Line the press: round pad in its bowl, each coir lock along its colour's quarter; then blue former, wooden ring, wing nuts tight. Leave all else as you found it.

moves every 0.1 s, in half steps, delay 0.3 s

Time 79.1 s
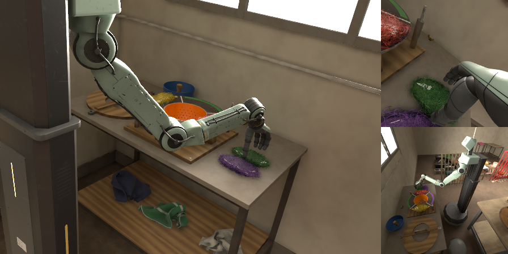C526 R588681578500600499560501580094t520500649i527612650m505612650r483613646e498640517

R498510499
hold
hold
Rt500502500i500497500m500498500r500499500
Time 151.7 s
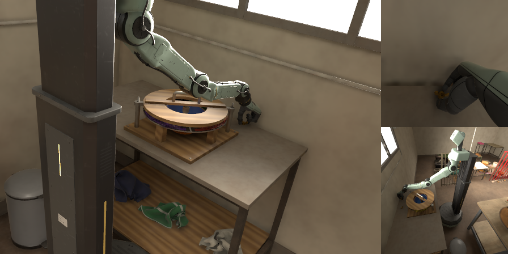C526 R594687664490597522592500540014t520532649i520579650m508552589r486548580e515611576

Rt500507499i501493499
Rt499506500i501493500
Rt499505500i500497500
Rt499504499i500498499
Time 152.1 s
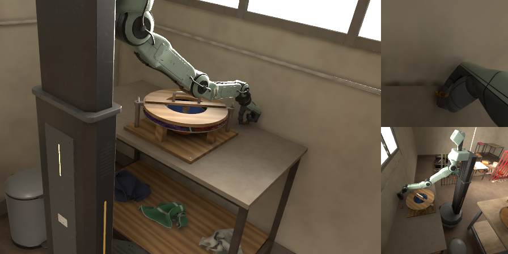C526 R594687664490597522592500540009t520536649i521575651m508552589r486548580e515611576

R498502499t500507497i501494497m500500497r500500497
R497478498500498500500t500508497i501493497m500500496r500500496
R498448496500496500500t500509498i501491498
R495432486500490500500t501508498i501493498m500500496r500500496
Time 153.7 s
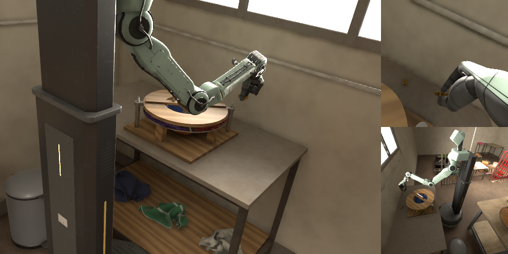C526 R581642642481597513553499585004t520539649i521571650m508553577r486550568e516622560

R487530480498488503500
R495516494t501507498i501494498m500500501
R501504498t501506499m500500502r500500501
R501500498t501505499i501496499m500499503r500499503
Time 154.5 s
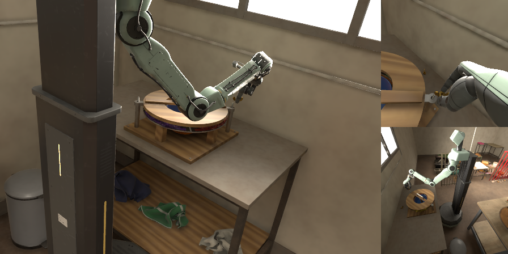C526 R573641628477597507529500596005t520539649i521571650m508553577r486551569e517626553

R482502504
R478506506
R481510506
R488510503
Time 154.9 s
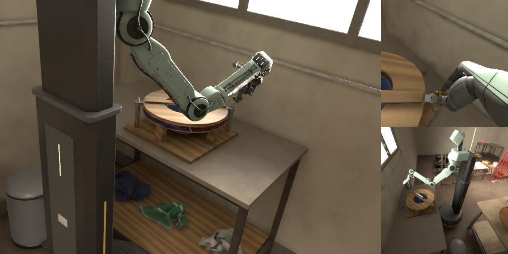C526 R572641628477597507529500596004t520539649i522572650m508552581r486550572e516626553

R496508502
R500506500
R500508500
R500508500
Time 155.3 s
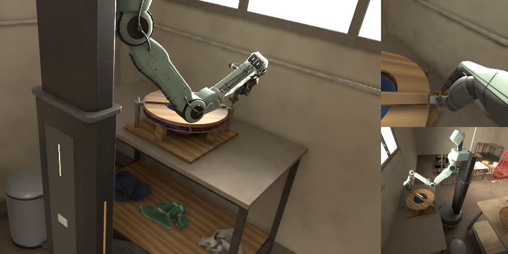C526 R568643629477597507529500596004t520539649i522572650m508552581r486549572e513628553

R498508499
R500506500
R500504500
hold
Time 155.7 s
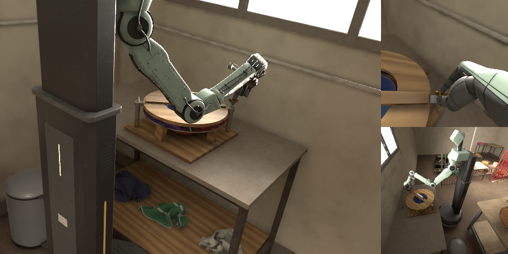C526 R568645629477597507529500596004t520539649i522572650m508552581r486549572e513629553

hold
R500506500t501504499m500500501r500500501
R500514500t501502500i500498500
R500516500t500501500i500499500m500500499r500500499
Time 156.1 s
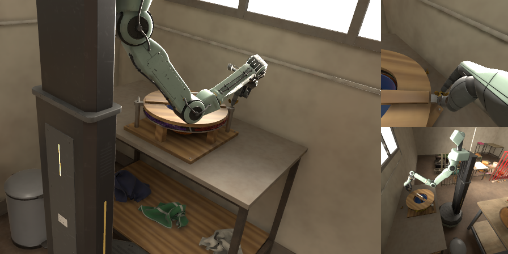C526 R568646629477597507529500596004t520539649i522572650m508552581r486549572e513629553

R500512500t499500500i500500499m500500499r500500499
R497504498500500497500t500499500i500501500
R495498494499500494500t500502500i500499500
R492496494497500488500t500500499i500499500
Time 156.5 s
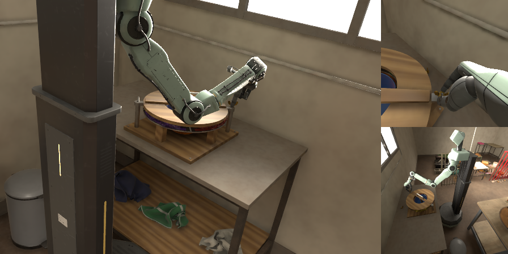C526 R568648629477597507529500596005t520538649i522572651m508552582r486549573e512630552

R492496494495500484500t500499500i500500499
R494494495493500482500t500495500i500503499
R494494495493500482500t500499500i500499499m500500502r500500502
R494494495496500482500t500496500i500501499
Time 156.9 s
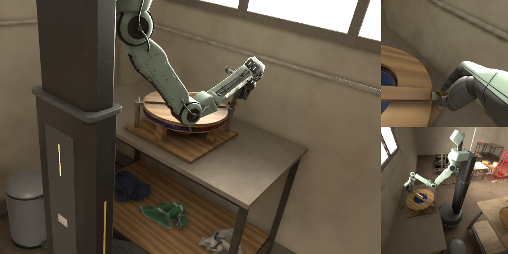C526 R568648628482598506529500596006t520539649i521575651m508552581r487549572e510631552

R495496494496500482500t500498500i500499499m500500503r500499503
R503498490t500495500i500502499m500499504r500499504
R513500482t500498500i500499499m500499504r500499504
R520502473t500496500i499502499m500500503r500500504
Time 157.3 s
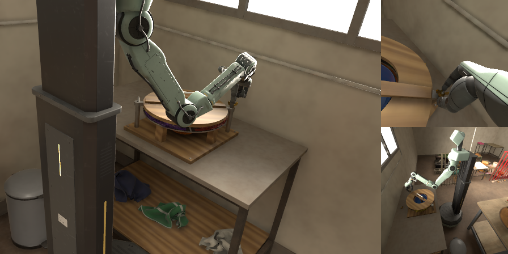C526 R567647627495600502530500596011t520536649i521579651m508552582r486549573e506634552

R519502464t500494500i498505499m500500503
R505502454t500490500i498508499m500501502r500500502
R486500452t500489500i499510499m500501502
R465500467498500499500i500507499
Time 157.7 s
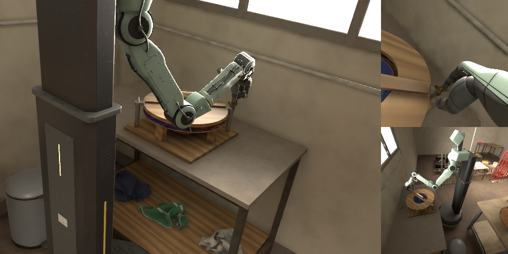C526 R569647624500600501529499596017t520532649i521584650m508552587r487548578e505634551

R454500488
R455500517
R464500535i501498500
R485500546i501497501
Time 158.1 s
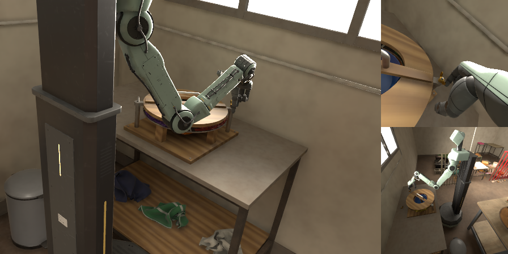C526 R567647615500600500530500595035t520520649i518597649m508553589r487548580e502638546

R509502549i501498501
R533502537
R548502516
R548500486i500503501
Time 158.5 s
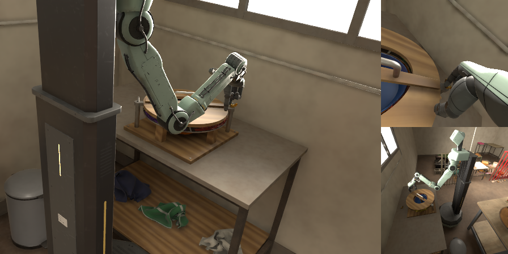C526 R560647620500600500530500595035t520519649i519593649m508553589r487548580e499639548

R536498465
R512500454
R487500453
R467500468500500500500i499497500
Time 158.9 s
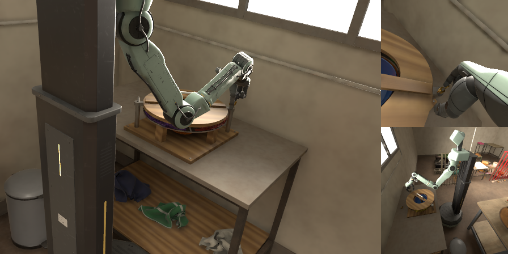C526 R568647624500600499529501596035t520519649i520594650m508553589r487548580e505635551

R454500485i500495500
R455500514i500494500
R465502534i501494500
R485502546i502495500
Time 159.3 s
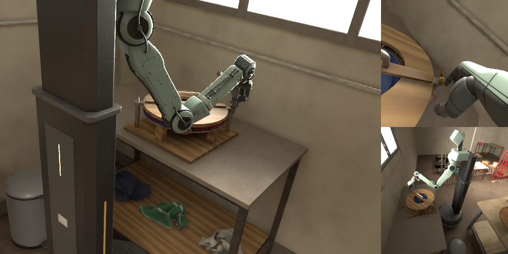C526 R567647615500600500529500596037t520519649i519598650m508553589r487548580e502638546

R509502549
R534500535i501502500
R548502513i500504500
R547500487i499505500
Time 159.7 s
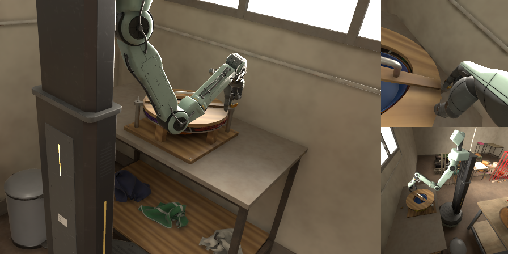C526 R560647620500600500530500595033t520519649i519589650m508553589r487548580e499639548

R536500465i498505500
R513500452
R489500452
R468500466
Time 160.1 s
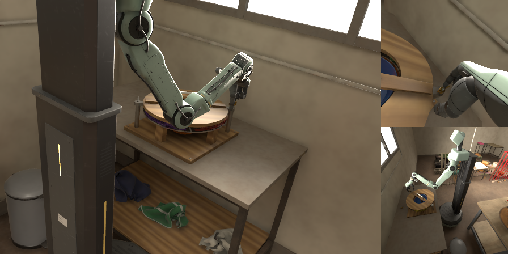C526 R568648624500600500529500596034t520519649i521592650m508553589r487548580e505635551

R452500487
R455500514i501496500
R465500534i501495500
R485502546
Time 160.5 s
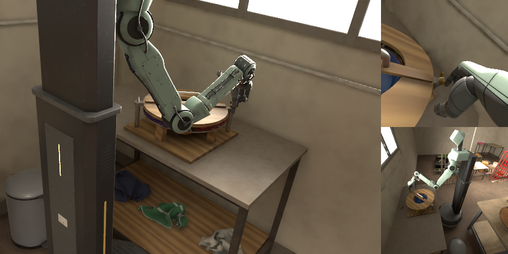C526 R567648615500600500529499596037t520519649i519597650m508553589r487548580e502638546

R509502549
R534502535i501502500
R548502513i500504500
R547500487
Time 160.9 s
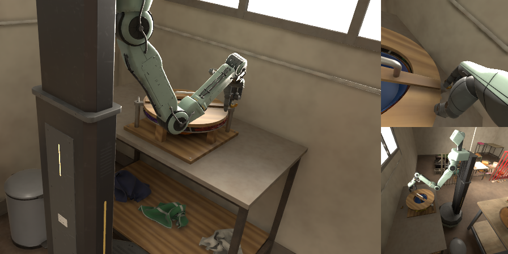C526 R560648620500600500530500595033t520519649i519590650m508553589r487548580e499639548

R536498465i499504500
R513498452i499502500
R489500452
R467500468i500498500
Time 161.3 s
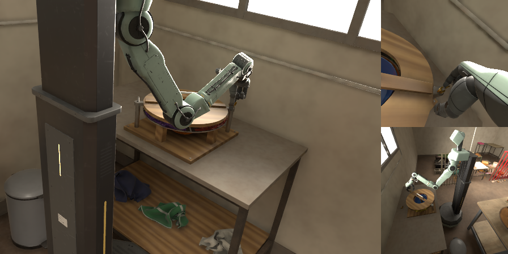C526 R568648624500600500529500596035t520519649i520592650m508553589r487548580e504635551

R452502487i500496500
R455502514i501495500
R465500534i501494500
R485500546
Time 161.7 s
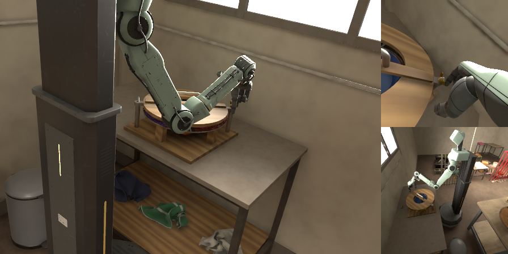C526 R567648615500600500529499596037t520519649i519597650m508553589r487548580e502638545

R506502549
R511502533
Ri500504500
Ri500504500
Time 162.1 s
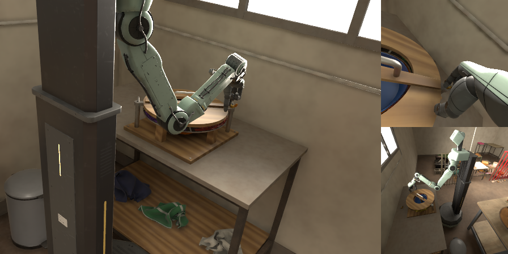C526 R560648620500600500530500595033t520519649i519589650m508553589r487548580e499639548

Ri500505500
R504500501
R524500505i500504501
R541500505i499504501
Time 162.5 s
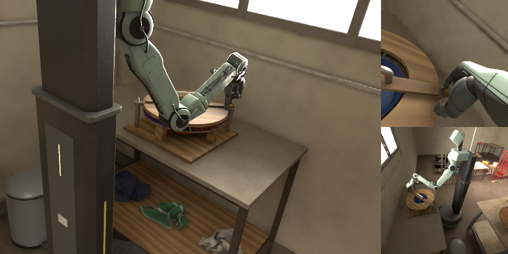C526 R561648624500600500529500596033t520519649i520590650m508553589r487548580e500637550

R544500491
R537500470
R517500458
R495500454i499499499
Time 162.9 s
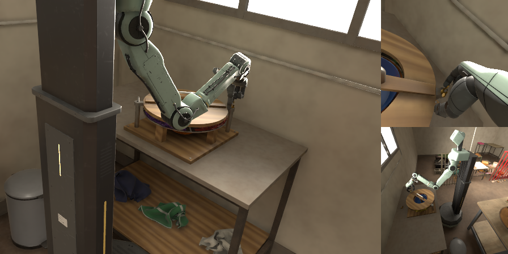C526 R565648625500600500529500596035t520519649i520594650m508553589r487548580e503635551

R473500463i499497499
R459502477i500495499
R454502501i501494500
R457500521i501494500
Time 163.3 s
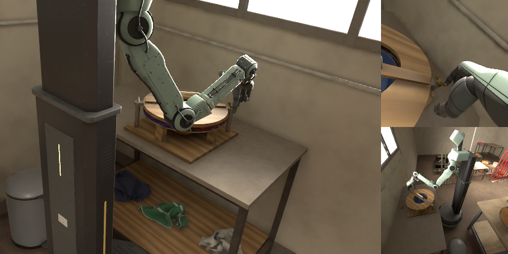C526 R569648617500600500529500596037t520519649i519598650m508553589r487548580e504636547

R473500537i501494500
R493502547
R517502545i501500500
R533502532i501503501
